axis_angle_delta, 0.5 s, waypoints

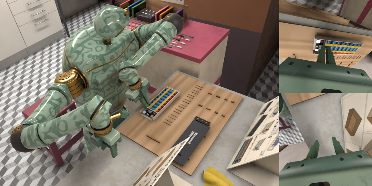R 469 -358 139, -1 1 -100, 100 -2 -1, 44. L 386 -34 67, 22 23 -95, 1 97 23, 6. Base. Camera 916 -653 851, -51 55 -66, 78 62 -8

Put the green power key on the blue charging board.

right position: 0.0 0.1 0.0
left position: -0.3 -0.8 -0.7; rotation: -0.40 -0.55 0.73 0.7; gripper: 0.0
base: 0.0 0.0 0.0
